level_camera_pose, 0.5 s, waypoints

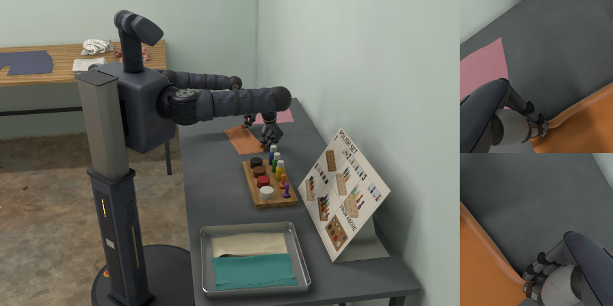R 147 1046 1861, -36 91 -19, 73 40 56, 0, tips 17 34 123, 25 46 124, 6 43 124, -10 43 56, -22 42 51. L 71 1037 2042, -21 97 -11, -91 -24 -33, 0, tips 13 -40 126, 22 -45 124, 7 -51 127, -10 -42 56, -22 -41 51. Base. Camera 1070, -1 50 86, 100 1 0
R537762715464591481573540556000t500500500i500500500m500500500r500500500l500500500 L518759761479597489409476467000t500500500i500500500m500500500r500500500l500500500 B500500500

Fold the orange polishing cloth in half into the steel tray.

Rt500517494i496492496m499494496 L518757761479597489408476468000t504471489i499504498m498515492r500498499 B500500501
